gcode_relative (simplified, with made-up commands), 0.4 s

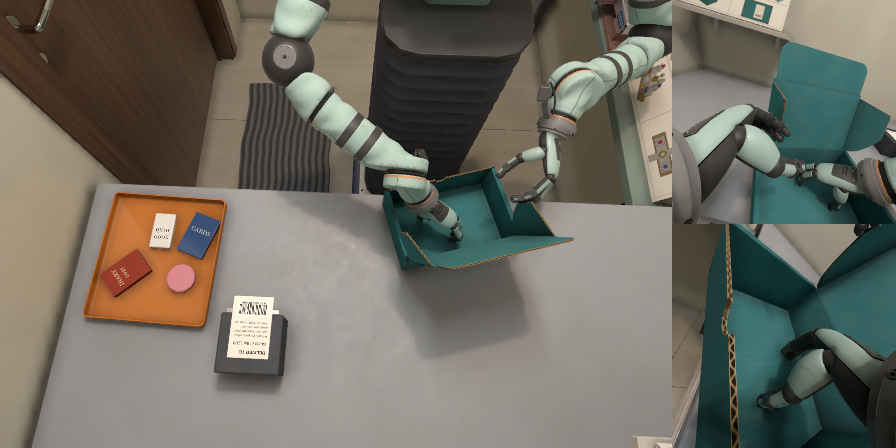R 469 -18 865, 0 -1 -100, 47 88 -1, 64, tips 12 1 105, 17 78 105, 3 78 105. L 438 87 1020, 38 -77 -52, -88 -47 5, 38, tips 13 -13 105, 18 -64 105, 4 -65 105. Base. Camera 797 -204 1779, -33 -3 -94, -6 100 -1

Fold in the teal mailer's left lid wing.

T1 G91 G1 X0.6 Y0.5 Z-0.3 A0.0 B0.0 C0.0 S49.2
T2 G91 G1 X-19.2 Y10.7 Z-23.2 A17.4 B3.9 C-24.9 S39.6
T2 M100 (middle) -0.2 -1.1 0.3
